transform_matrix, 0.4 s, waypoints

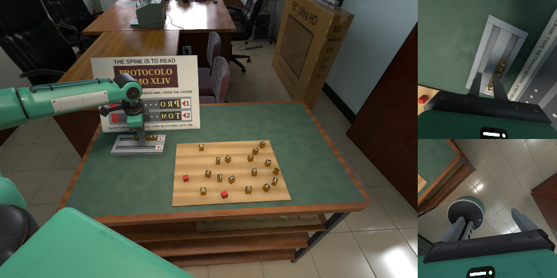R 403 -413 325, 0 0 -100, 0 -100 0, 110. L 522 499 64, 0 1 -100, 80 60 1, 26. Base. Head 25 45. Camera 127 35 602, 64 30 -71, 42 -91 0
right matrix: 1.000 0.000 -0.002 0.403 0.000 -1.000 0.000 -0.413 -0.002 0.000 -1.000 0.325; gripper: 0.110
left matrix: -0.597 0.802 0.000 0.522 0.802 0.597 0.009 0.499 0.007 0.005 -1.000 0.064; gripper: 0.026
base: 0.000 0.000 0.000
head: 0.437 0.783

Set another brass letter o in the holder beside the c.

right matrix: 1.000 0.000 -0.001 0.404 0.000 -1.000 0.001 -0.413 -0.001 -0.001 -1.000 0.324
left matrix: -0.872 0.490 0.000 0.511 0.490 0.872 0.004 0.383 0.002 0.004 -1.000 0.063
